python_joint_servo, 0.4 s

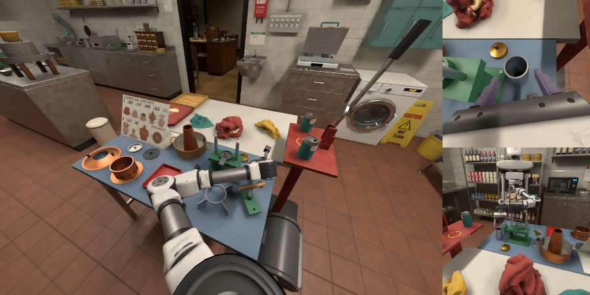R joints -47 73 96 123 151 83 -77, 780 -108 107, 71 1 -71, 1 -100 0, 74. Torso joints 596. Base. Head 7 41. Camera 254 10 675, 75 9 -66, 12 -99 0
arm.servo_j([-0.829, 1.275, 1.669, 2.138, 2.636, 1.451, -1.340])
arm.gripper.move(0.074)
torso.move(0.596)
base.move(0.000, 0.000, 0.000)
head.move(0.123, 0.715)

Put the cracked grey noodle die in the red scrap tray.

arm.servo_j([-1.105, 1.347, 1.623, 2.292, 2.455, 1.324, -1.125])
arm.gripper.move(0.050)
